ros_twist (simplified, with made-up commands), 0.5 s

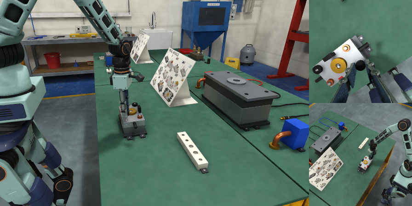R 444 -6 119, 2 2 -100, -35 -94 -2, 28. Base. Camera 361 -832 552, 23 87 -43, 97 -25 0

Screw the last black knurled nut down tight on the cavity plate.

twist: {linear: {x: 0.004, y: 0.000, z: -0.023}, angular: {x: -0.02, y: 0.03, z: 0.00}}
gripper: {position: 0.000}
cmd_vel: {linear: {x: 0.000, y: 0.000}, angular: {z: 0.000}}
